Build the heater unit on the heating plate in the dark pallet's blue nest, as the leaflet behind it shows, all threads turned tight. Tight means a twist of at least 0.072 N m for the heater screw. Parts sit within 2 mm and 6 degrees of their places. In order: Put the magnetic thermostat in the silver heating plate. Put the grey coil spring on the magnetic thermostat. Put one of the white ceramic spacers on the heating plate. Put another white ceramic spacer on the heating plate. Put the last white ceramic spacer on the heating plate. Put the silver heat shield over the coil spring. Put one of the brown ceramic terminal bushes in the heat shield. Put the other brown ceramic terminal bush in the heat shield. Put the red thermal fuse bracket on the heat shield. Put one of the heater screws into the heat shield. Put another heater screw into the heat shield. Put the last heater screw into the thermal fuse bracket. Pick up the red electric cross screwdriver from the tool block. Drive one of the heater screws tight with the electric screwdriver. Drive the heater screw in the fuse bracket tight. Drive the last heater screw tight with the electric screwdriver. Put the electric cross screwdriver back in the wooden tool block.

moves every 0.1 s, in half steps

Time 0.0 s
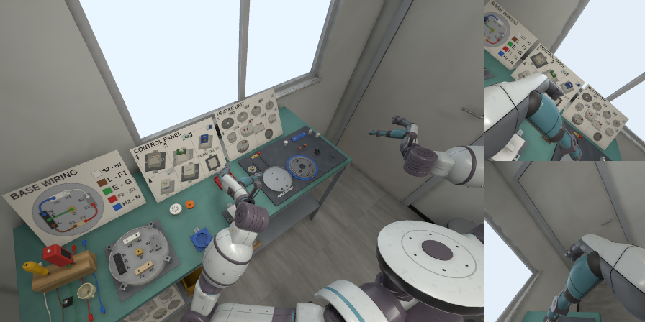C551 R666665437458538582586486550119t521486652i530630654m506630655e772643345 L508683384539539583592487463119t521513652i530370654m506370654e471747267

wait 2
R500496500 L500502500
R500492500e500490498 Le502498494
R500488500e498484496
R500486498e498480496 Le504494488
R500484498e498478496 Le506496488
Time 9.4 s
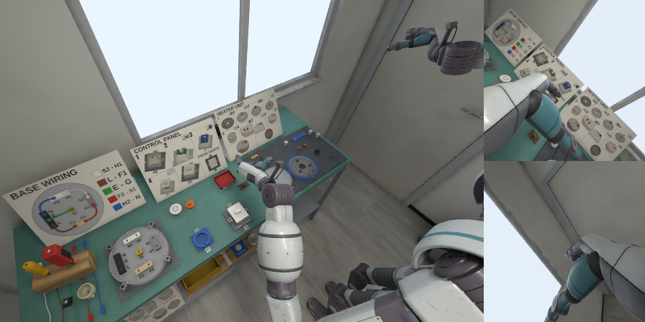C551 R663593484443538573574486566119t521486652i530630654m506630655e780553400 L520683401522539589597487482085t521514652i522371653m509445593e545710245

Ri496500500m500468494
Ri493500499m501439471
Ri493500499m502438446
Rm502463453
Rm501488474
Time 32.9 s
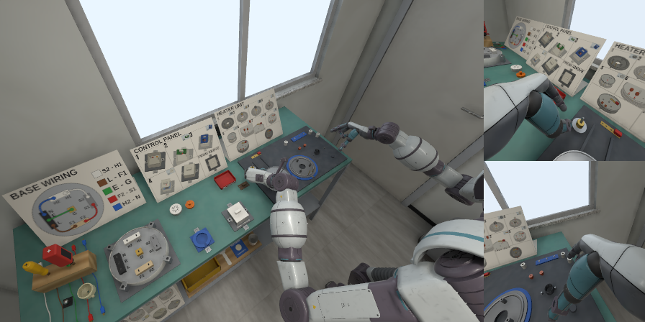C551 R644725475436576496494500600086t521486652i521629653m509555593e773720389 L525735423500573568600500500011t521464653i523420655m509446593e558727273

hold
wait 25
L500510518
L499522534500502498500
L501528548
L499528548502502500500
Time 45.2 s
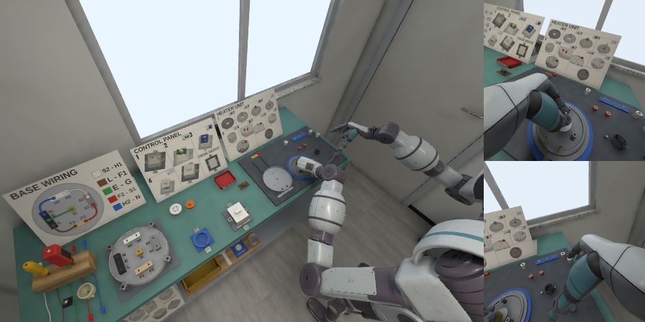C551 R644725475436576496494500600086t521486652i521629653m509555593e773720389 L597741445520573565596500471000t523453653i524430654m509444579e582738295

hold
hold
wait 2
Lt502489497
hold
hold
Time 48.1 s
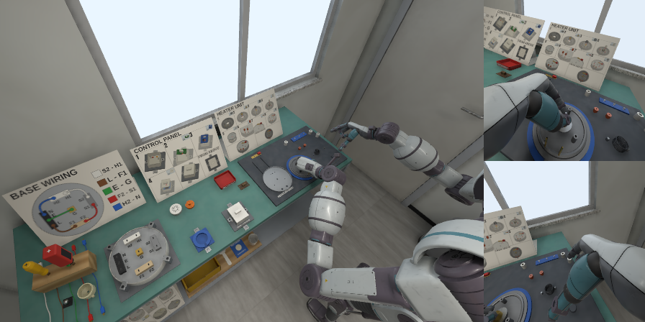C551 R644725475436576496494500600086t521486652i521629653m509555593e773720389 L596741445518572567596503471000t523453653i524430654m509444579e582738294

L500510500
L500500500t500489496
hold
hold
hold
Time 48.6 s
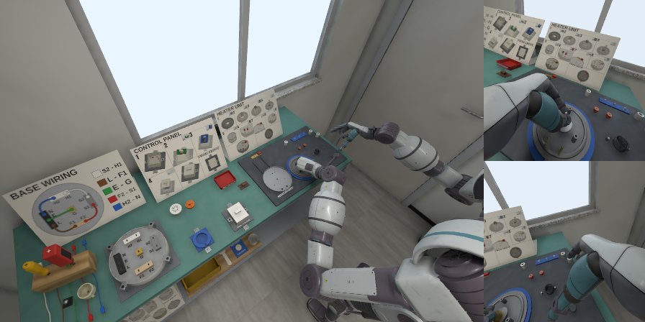C551 R644725475436576496494500600086t521486652i521629653m509555593e773720389 L596741445519572567596503471000t523453653i524430654m509444579e582738294

hold
hold
hold
hold
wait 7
Lt499490497i502511497
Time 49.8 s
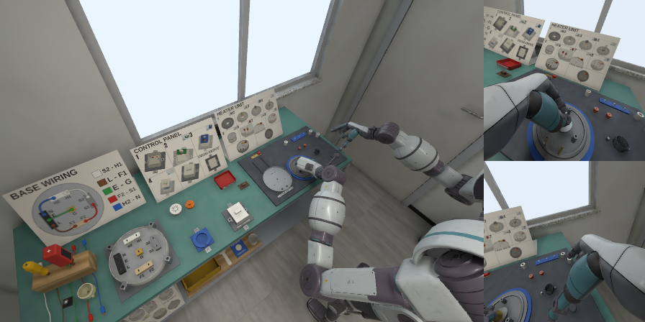C551 R644725475436576496494500600086t521486652i521629653m509555593e773720389 L596741445518572567596503471000t523453653i524429655m509444579e582738294

hold
hold
hold
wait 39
L500500500500500502500
L502496500502500504500
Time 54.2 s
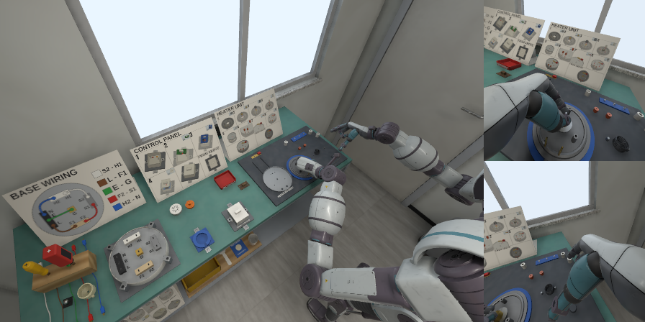C551 R644725475436576496494500600086t521486652i521629653m509555593e773720389 L596741445518572567596503471000t522453653i525430655m509444579e582738294

L504494498502500508500
L504498498502500508500
L504504498
L502508500
L500508500
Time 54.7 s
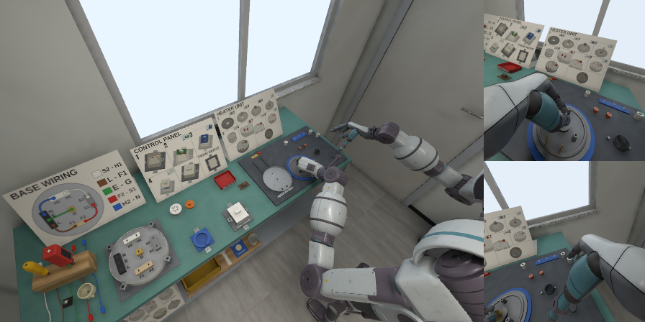C551 R644725475436576496494500600086t521486652i521629653m509555593e773720389 L597741445515572568595508471000t521453653i525430655m509444579e583739294

L498510500
L500500500
hold
hold
hold
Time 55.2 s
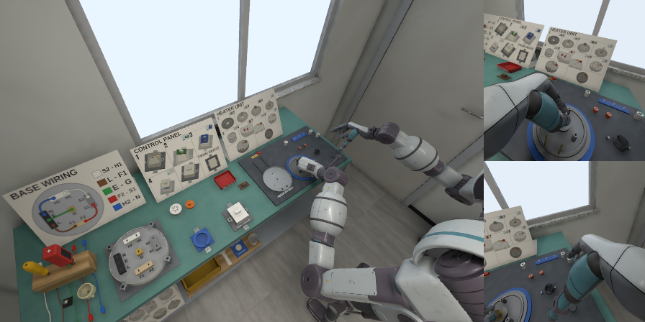C551 R644725475436576496494500600086t521486652i521629653m509555593e773720389 L597741445515572567595507471000t521453653i525430655m509444579e583739294

hold
hold
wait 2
Lt502490497i501511496
hold
hold
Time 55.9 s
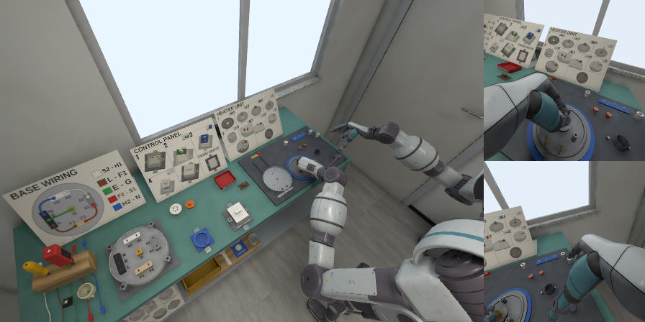C551 R644725475436576496494500600086t521486652i521629653m509555593e773720389 L597741445515572567595507471000t522453653i524430655m509444579e583739294

hold
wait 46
L498500500500500496500
L500496500500500488500
L500496498498500482500t503490497
L502500498
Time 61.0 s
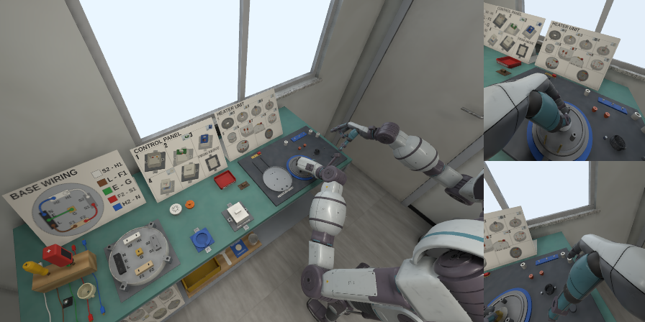C551 R644725475436576496494500600086t521486652i521629653m509555593e773720389 L597741445521571567596499471000t522453653i524430655m509444579e583739293

L500504500
L500508500
L500508500
L500512500500500498500
L500500500500500500500
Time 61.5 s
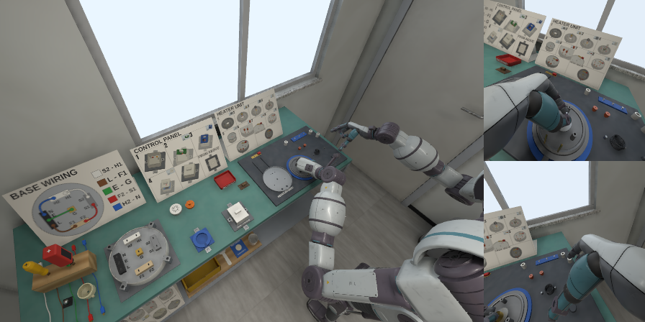C551 R644725475436576496494500600086t521486652i521629653m509555593e773720389 L597741445522571567596498471000t524453653i524430655m509444579e584739293

hold
hold
hold
R500498500
hold
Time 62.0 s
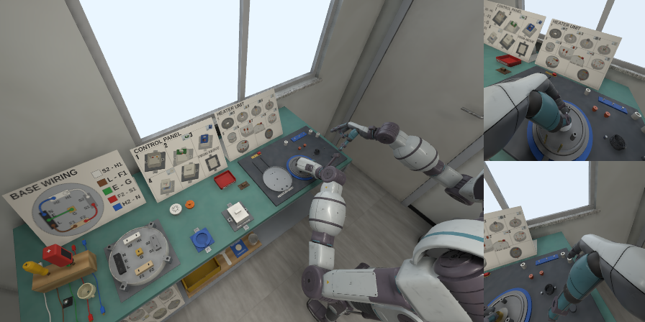C551 R644725475436576496494500600086t521486652i521629653m509555593e773720389 L597741445521571567596499471000t523453653i524430655m509444579e584739293

hold
hold
Lt500490497
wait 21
Lt499490497i502511496
hold
hold
hold
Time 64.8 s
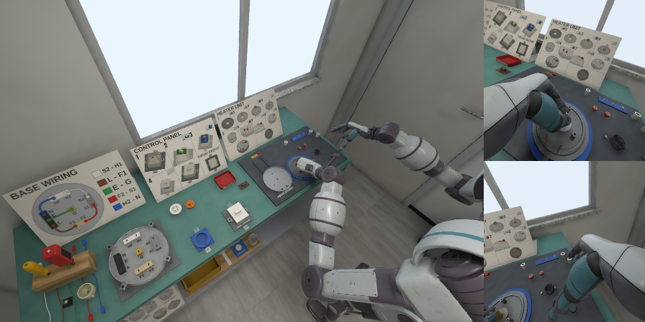C551 R644725475436576496494500600086t521486652i521629653m509555593e773720389 L597741445521571567596499471000t522454653i525431655m509444579e584739293

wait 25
L500498502
L498496502
L496498502
L498502502500500498500
L500506502
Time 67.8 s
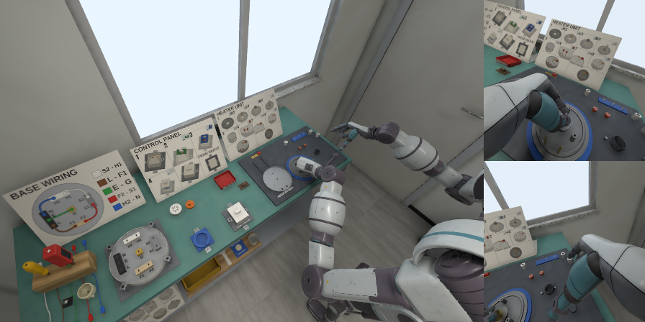C551 R644725475436576496494500600086t521486652i521629653m509555593e773720389 L597741445522571567596499471000t521454653i525431654m509444579e584739293

L500508500500500500500
L500510500
L500500500
hold
hold
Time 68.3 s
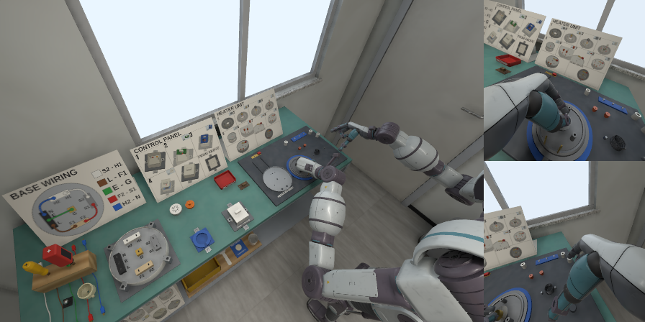C551 R644725475436577496494500600086t521486652i521629653m509555593e773720389 L597741445522571567596498471000t521454653i525431654m509444579e584739293

hold
R500498500
hold
hold
hold
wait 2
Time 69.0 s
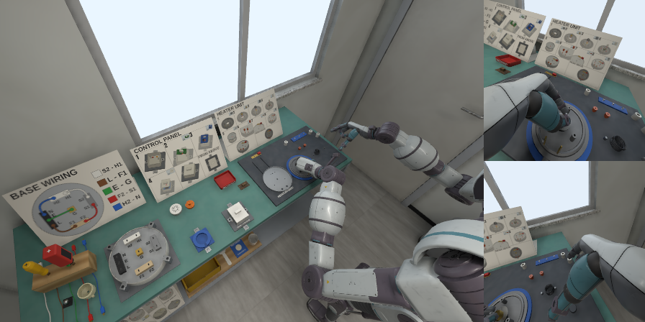C551 R644725475436576496494500600086t521486652i521629653m509555593e773720389 L597741445522571567596499471000t521454653i525431654m509444579e584739293

hold
Lt502489497
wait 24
Lt503489496i501509496
hold
hold
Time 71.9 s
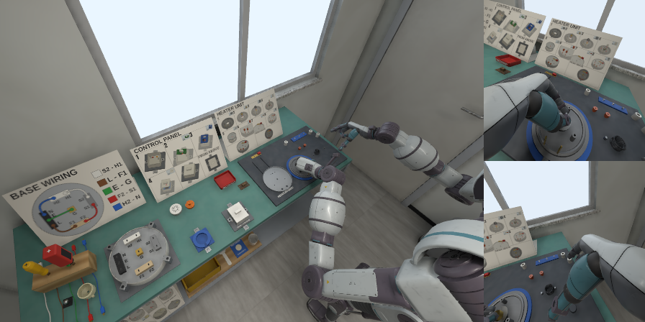C551 R644725475436576496494500600086t521486652i521629653m509555593e773720389 L597741445522571567596499471000t522453653i525431654m509444579e584739293

hold
hold
hold
hold
hold
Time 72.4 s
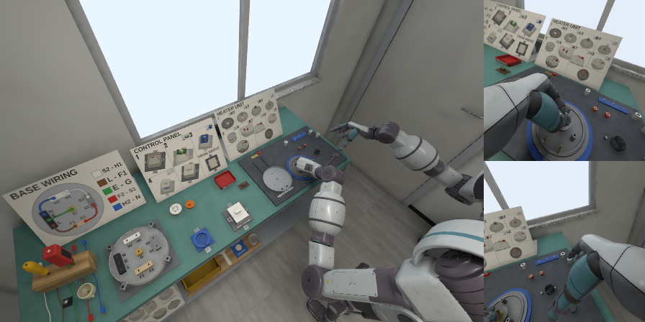C551 R644725475436576496494500600086t521486652i521629653m509555593e773720389 L597741445522571567596499471000t522453653i524430654m509444579e584739293

hold
hold
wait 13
L502498498
L504496496
L504498496
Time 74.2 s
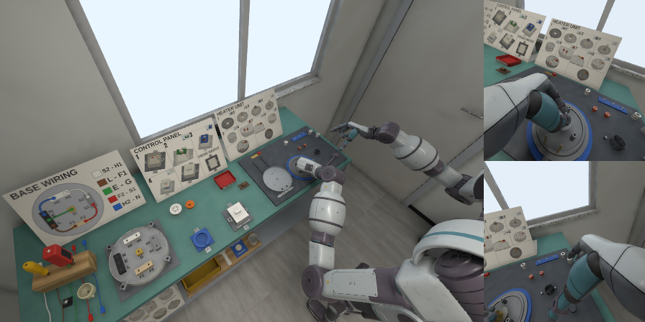C551 R644725475436576496494500600086t521486652i521629653m509555593e773720389 L597741445522571567596499471000t522453653i524430654m509444579e584739293

L502504498
L500508500
L500510500
L500508500
L500508500
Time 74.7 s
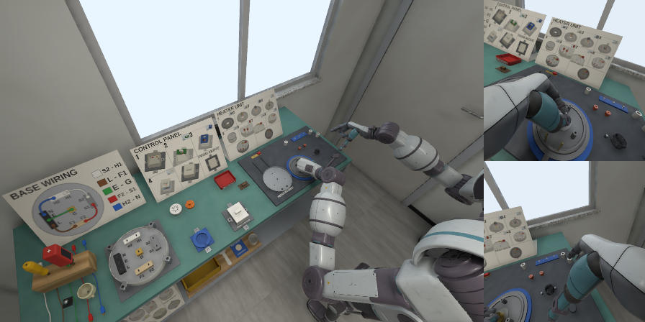C551 R644725475436576496494500600086t521486652i521629653m509555593e773720389 L597743444522571567596499471000t522453653i524430654m509444579e585740292

Lt501490497
hold
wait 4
Lt500493498i501507498
Lt500498499i500502499
Lt500501500i500499500
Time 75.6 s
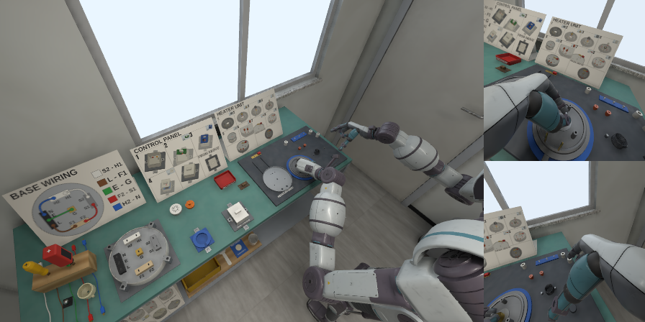C551 R644725475436576496494500600086t521486652i521629653m509555593e773720389 L597743445522571567596498471000t522454653i524430654m509444579e585740292

hold
Lt500501500
Li500500499
Lt500501500
hold
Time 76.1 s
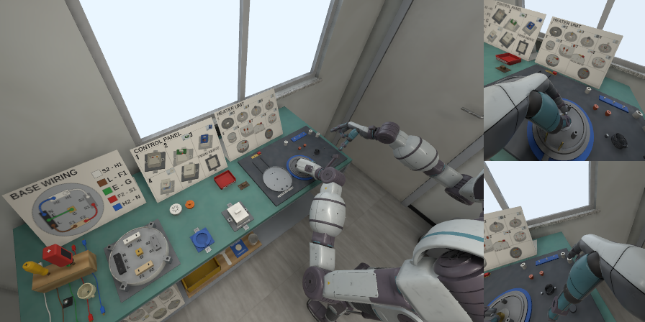C551 R644725475436576496494500600086t521486652i521629653m509555593e773720389 L597743445522571567596498471000t522455653i524428654m509444579e585740292

hold
Li500500501
hold
hold
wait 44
R498504500500502500500i500497501 L500496500
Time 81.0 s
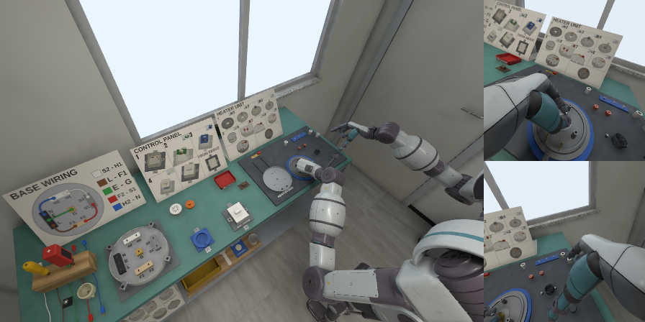C551 R644725475436576496494500600086t521486652i521629653m509555593e773720389 L597743445522571567596499471000t522456653i524428655m509444579e585740292

R490520496500508496500t500503501i500489502 L498472498
R480540491500516492500t500507502i500486502 L490446496500502500500e480490513
R470556487500524488500t500510501i500487501 L462432489498508500500e446476505
R464564485498528486500t500511501i500489500 L428438480496516502500t500502500i500499500m500502504e414462484
R466556487498526486500t500510500i500490500 L401456471496524502500m500501504e395450459
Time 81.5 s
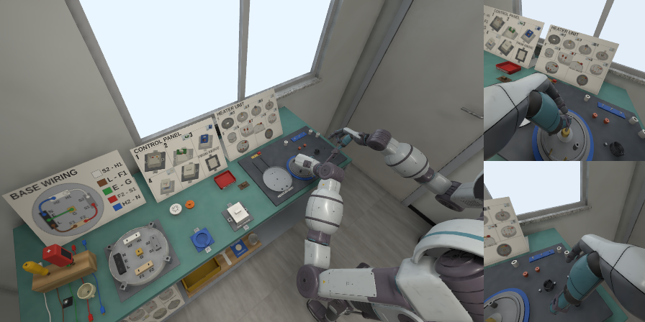C551 R640735473441581505509501600066t522497654i522612655m509555593e762729384 L591731442524572565594499466000t522456653i524428654m509445580e576736293

R472544491498520488500t500510500i500490500 L389478465496528502500t499502500m500501509e387442441
R486526496500512494500t500510500i500490500 L385488463496528502500i499499500m500500506e388434431
Rt500509500i500489500 L387490465496528502500e394428433
Rt500509500i500490500 L387488465496528502500m500500503e400422435
R502500500500500498500t500509500i500495500 L391492465496528502500m500500503e410420440
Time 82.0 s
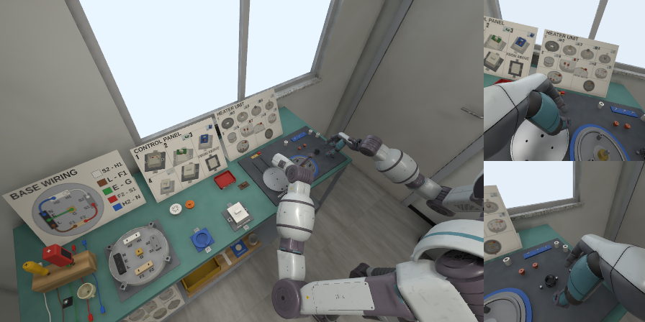C551 R636741472446583510519500598043t522512654i522595655m509555593e754733381 L563728433537575555583500445002t521458653i524426655m509446588e549719277

Rt500509500i500497500 L409492472498522502500e429432452
R498498500t500509500 L430494480500516502500m500500503
Rt500503499i501492499m500500499 L462500489
Rt500500499i500499500m500499500 L486498496500504500500
Rt500501500
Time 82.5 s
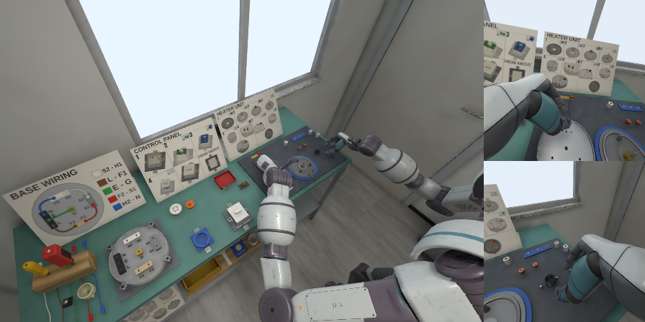C551 R636741472446584510519500598030t522521653i522588654m509555592e754734382 L549727428542576549576500435002t521458653i524426655m509446592e538708270

Rt500503500m500500501
R496504500
R484516504
R470530505
R464536507
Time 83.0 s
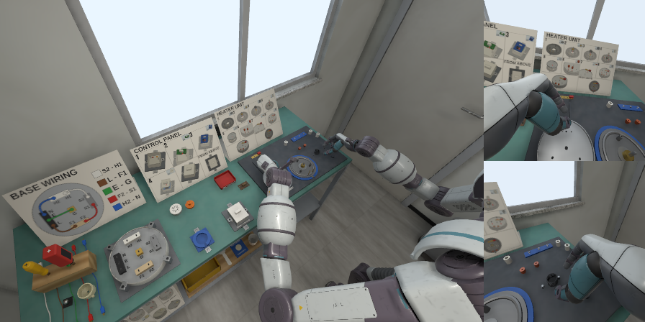C551 R633744473446584510519500598029t522524653i522591655m509554593e751735381 L549727428542576549576500435002t521458653i524426655m509446592e538708270

R464534507
R468528507e472506501 L500500500
R474526505e478504501
R484514504e486502500
Re494502500
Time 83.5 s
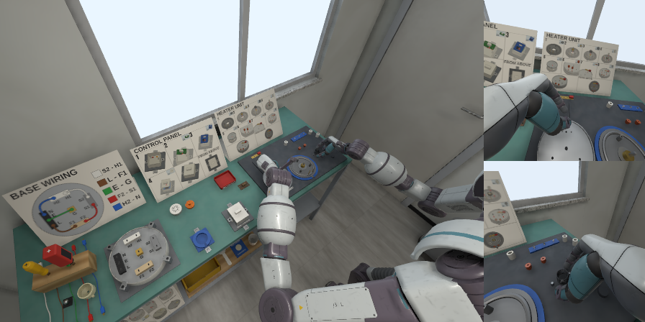C551 R626751474446584510519500598029t522524653i522591655m509554593e745736381 L549727428542576549576500435002t521458653i524426655m509446592e538708270

R500498500
hold
Rt499502500i500498500
Rt500505500i501495500
Ri501495500
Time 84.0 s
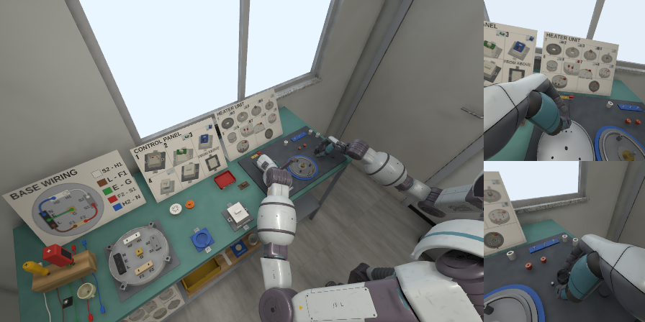C551 R626751474446584510519500598026t521526653i522589655m509554593e745737381 L549727428542576549576500435002t521458653i524426655m509446592e538708270

Rt500504500i501495500
Rt499504500i500495500
Ri500495500
Rt500504500i500495500
Rt500504500i500495500
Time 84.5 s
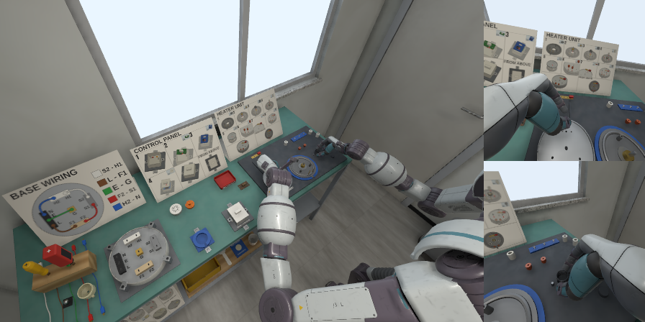C551 R626751474446584510519500598016t521531653i523582655m509554593e745737381 L549727428542576549576500435002t521458653i524426655m509446592e538708270

Rt501504500i501495500
Rt500502499i500497499m500500499
Rt501507499i501493498m500500497
Rt501511497i502489496m500499496
R500496500t501512497i502489497m500500496
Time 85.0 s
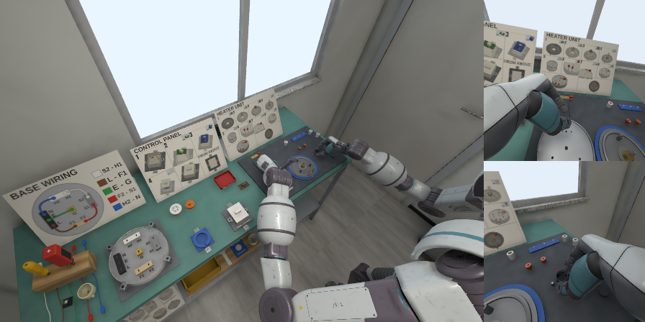C551 R626751474446584510519500598013t521533653i524579654m509554590e745737381 L549727428542576549576500435002t521458653i524426655m509446592e538708270

R500472500t501513497i502489497m500500496
R496446498m500500496
R482424486500498500500m500500496e485490528
R465424467500492500500e475492529
R443446445500486500500m500500496e468500519
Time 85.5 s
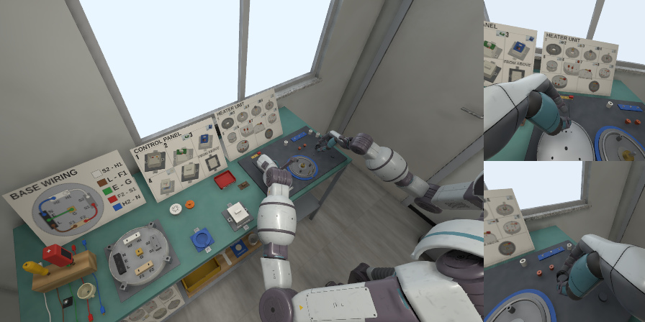C551 R621736470446583509516500599013t521533653i524579654m509554584e742735386 L549727428542576549576500435002t521458653i524426655m509446592e538708270

R428478428498482500500e462508505
R418494420498480500500m500500496e460510497
R418498422500480500500e458510495
R428512428500480500500m500501498e466510489
R439524440498484500500e474510485
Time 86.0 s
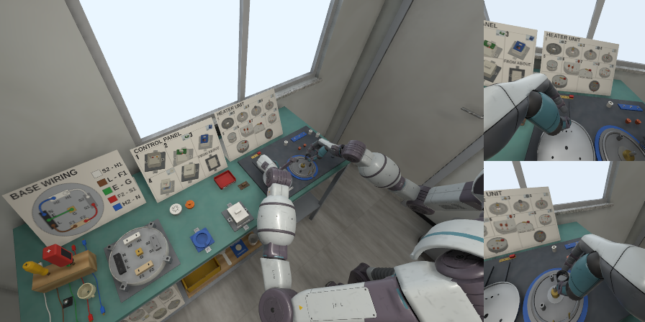C551 R602736450446584499499500600013t521533653i524579654m509555579e732738385 L549727428542576549576500435002t521458653i524426655m509446592e538708270

R463534463498490502500e490508484
R484542484
R498534496
R500510500
hold
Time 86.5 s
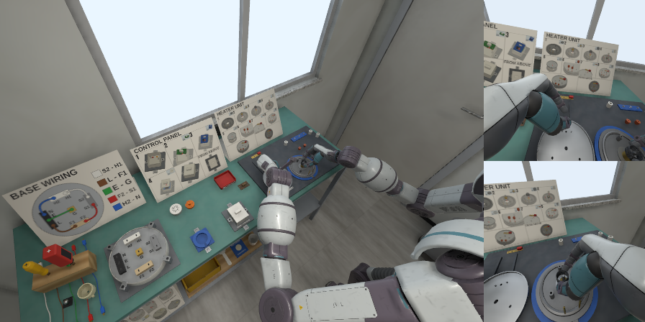C551 R598742446445583497496501600014t521533653i524579654m509555579e731739382 L549726428542576549576500435002t521458653i524426655m509446592e538708270

hold
hold
hold
R502502502
R504506504
R504510504t502512497
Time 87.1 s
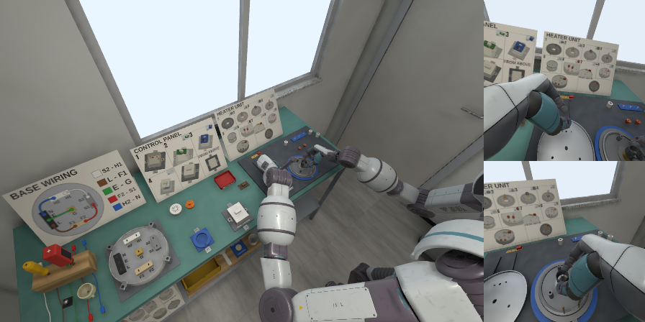C551 R599743447445583497496501600014t521533653i524579654m509555579e731739382 L549727428542576549576500435002t521458653i524426655m509446592e538708270

R502510502
R500510500
R500510500
R500510500
R500510500
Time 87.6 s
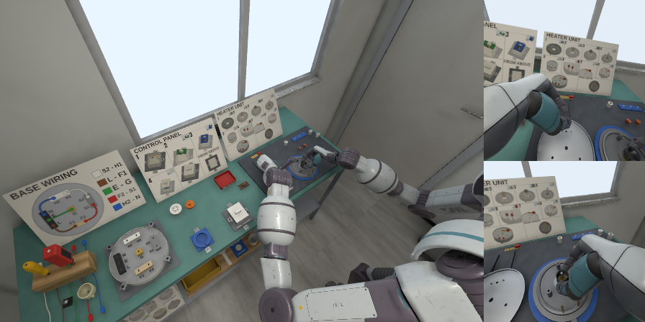C551 R599746447445583497496501600013t521534653i524579655m509555579e732740381 L549727428542576549576500435002t521458653i524426655m509446592e538708270

R500510500
R500510498
R500508500
hold
hold
hold
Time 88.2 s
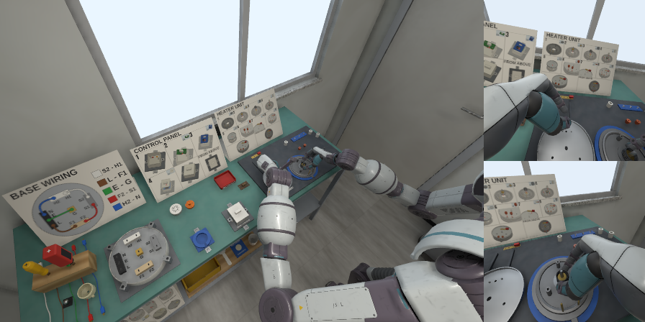C551 R599748447445583497496501600013t521534653i524579655m509555579e732740380 L549727428542576549576500435002t521458653i524426655m509446592e538708270

Rt501506499i500494499
Rt500499500i500499500
Ri500501500
hold
Rt500499500i500501500
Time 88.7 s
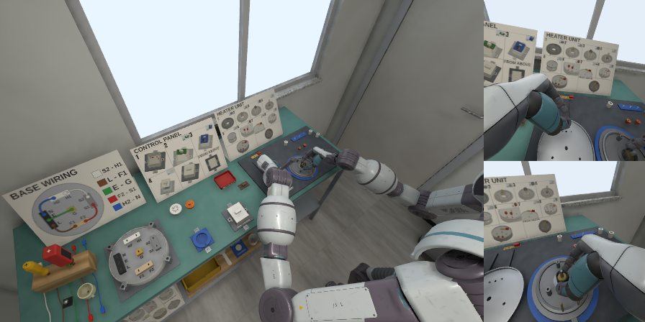C551 R599748447445583497496501600016t521532653i523581655m509555579e732740380 L549727428542576549576500435002t521458653i524426655m509446592e538708270

Ri500501500
Rt500498500i500502500
hold
Ri499502500m500499503
Rt501500500i499502500m500500507
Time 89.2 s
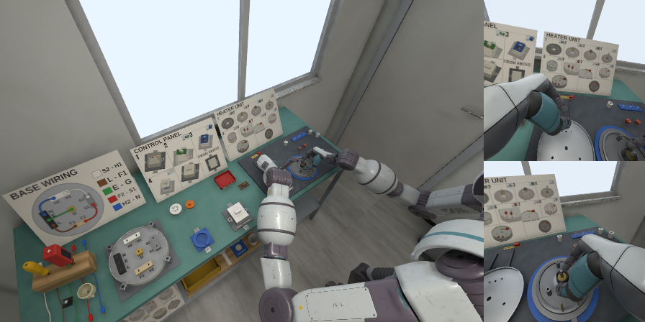C551 R599748447445583497496501600019t521530653i523584655m509555581e732740380 L549727428542576549576500435002t521458653i524426655m509446592e538708270

Rm500498509
Rm500499509
Rt499500500i500501500m500500506
Rm500500503
Rm499501502
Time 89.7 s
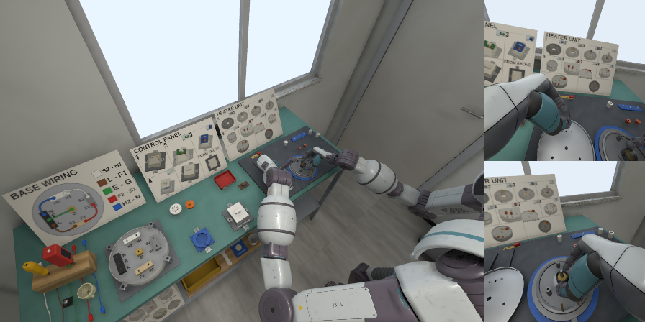C551 R599748447445583497496501600019t521530653i523586655m509554591e732740380 L549727428542576549576500435002t521458653i524426655m509446592e538708270

R500486500t500499500i500501500
R500462500
R498438514500502502500m500500501e483490528
R495426536500506504500e475486539
R492440566500510506500
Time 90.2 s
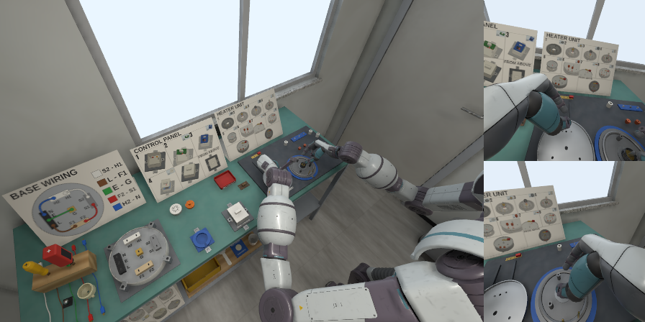C551 R598735452443582499499501600021t521529653i523587655m508554593e729738384 L549727428542576549576500435002t521458653i524426655m509446592e538708270

R488468590502512510500
R487494604502516512500
R489502610502518512500e467490523
R489510604502518512500
R490526596504516512500
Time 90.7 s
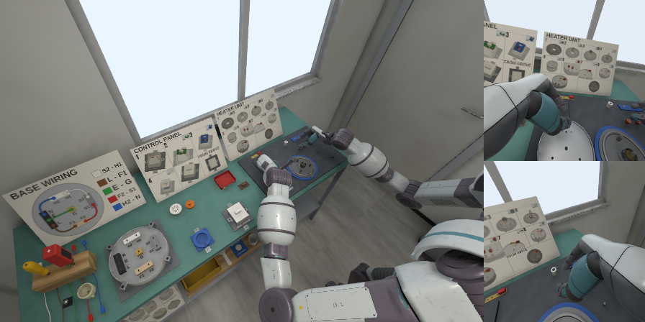C551 R594734478436576507512501599021t521529653i523587655m508554593e720735391 L549726428542576549576500435002t521458653i524426655m509446592e538708270

R492540576504514510500
R495542554504512508500
R497532530504510506500
R498518512
R500504502502502502500
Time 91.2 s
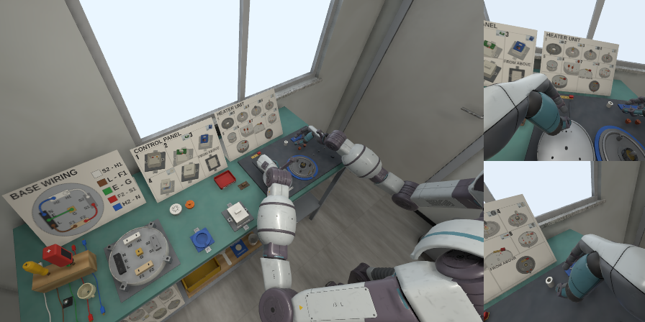C551 R593741488432572513519500598021t521529653i523587655m508554593e715736390 L549727428542576549576500435002t521458653i524426655m509446592e538708270

hold
hold
R486514504e492498504
R472524505
R464532507
